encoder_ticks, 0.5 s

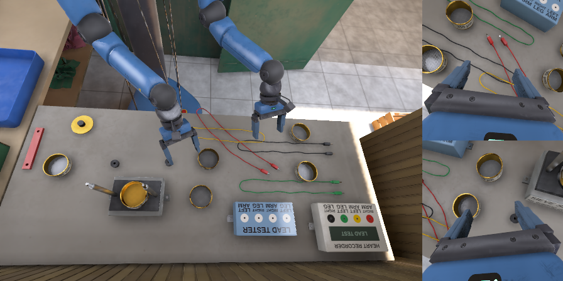R joints -29 17 77 -12 -60 -159, 611 29 89, 58 11 -81, 19 -98 0, 94. L joints 19 11 88 12 -65 161, 611 355 105, 59 1 -81, 2 -100 0, 94. Torso joints 778. Camera 835 -9 780, -33 20 -92, 29 95 10
1721,2237,2927,1909,1367,237,94,2264,2171,3051,2180,1308,3874,94,778

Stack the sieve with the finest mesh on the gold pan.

1667,2278,2835,1968,1458,136,94,2263,2171,3052,2179,1308,3875,94,778
